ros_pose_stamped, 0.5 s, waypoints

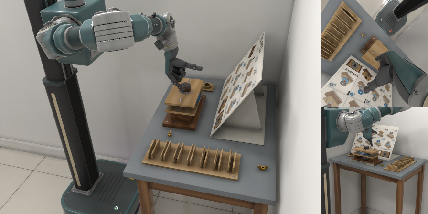R 480 3 970, 81 9 -58, -58 -5 -81, 68, tips 15 -10 124, 15 102 125, 6 43 75, -10 40 66, -21 39 60. Base. Camera 730 -985 1540, -29 77 -56, 95 32 -5
pose: {position: {x: 0.4799, y: 0.0027, z: 0.9695}, orientation: {x: -0.659, y: 0.597, z: -0.303, w: 0.342}}
gripper: {position: 0.0676}
thumb: {thumb_x: 0.0149, thumb_y: -0.0100, thumb_z: 0.1236}
index: {index_x: 0.0152, index_y: 0.1018, index_z: 0.1249}
middle: {middle_x: 0.0060, middle_y: 0.0434, middle_z: 0.0749}
ring: {ring_x: -0.0095, ring_y: 0.0397, ring_z: 0.0656}
little: {little_x: -0.0214, little_y: 0.0391, little_z: 0.0595}
base: {forward: 0.0000, left: 0.0000, turn_left: 0.000}

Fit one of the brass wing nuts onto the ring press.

pose: {position: {x: 0.4720, y: -0.0190, z: 0.9471}, orientation: {x: -0.501, y: 0.816, z: -0.230, w: 0.177}}
gripper: {position: 0.0426}
thumb: {thumb_x: 0.0151, thumb_y: 0.0036, thumb_z: 0.1235}
index: {index_x: 0.0161, index_y: 0.0773, index_z: 0.1074}
middle: {middle_x: 0.0060, middle_y: 0.0434, middle_z: 0.0746}
ring: {ring_x: -0.0095, ring_y: 0.0397, ring_z: 0.0654}
little: {little_x: -0.0211, little_y: 0.0385, little_z: 0.0588}
